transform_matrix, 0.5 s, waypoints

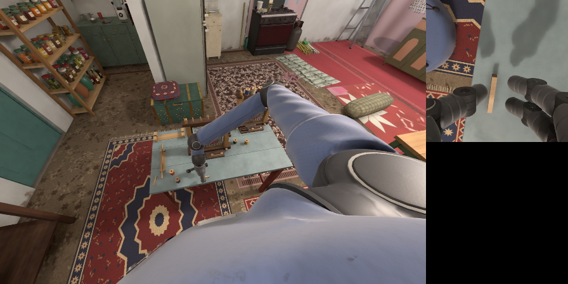R 526 -117 61, 5 -1 -100, 100 -7 6, 23, tips 0 -24 177, 15 23 178, -15 22 178. Base. Head -23 53. Camera 125 -35 995, 54 -23 -81, -40 -92 0
matrix: 0.066 0.996 0.055 0.526 0.998 -0.066 -0.010 -0.117 -0.006 0.055 -0.998 0.061; gripper: 0.023; thumb: 0.000 -0.024 0.177; index: 0.015 0.023 0.178; middle: -0.015 0.022 0.178
base: 0.000 0.000 0.000
head: -0.407 0.933

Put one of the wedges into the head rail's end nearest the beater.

matrix: 0.051 0.997 0.059 0.523 0.999 -0.050 -0.004 -0.119 -0.001 0.059 -0.998 0.020; gripper: 0.024
head: -0.405 0.933
